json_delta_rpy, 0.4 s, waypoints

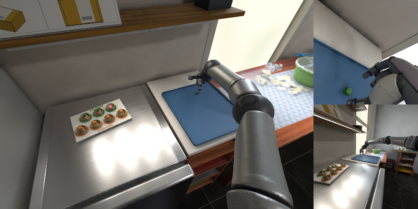R 636 -489 54, 0 0 -100, 89 -45 0, 30, tips 13 10 104, 13 68 105, 5 37 62, -8 34 55. Base. Camera 127 -34 562, 65 -27 -71, -38 -92 0

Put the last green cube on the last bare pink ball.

{"arm": {"position": {"x": -0.5, "y": -1.4, "z": -17.3}, "rotation": {"roll": -0.5, "pitch": 0.2, "yaw": 1.0}, "grip": 0.14, "thumb": {"thumb_x": 0.0, "thumb_y": 13.0, "thumb_z": 0.0}, "index": {"index_x": 0.0, "index_y": -12.3, "index_z": 0.0}, "middle": {"middle_x": 0.0, "middle_y": 0.1, "middle_z": -0.5}, "ring": {"ring_x": 0.0, "ring_y": 0.0, "ring_z": -0.8}}, "base": {"forward": -0.1, "left": 0.0, "turn_left": 0.0}}
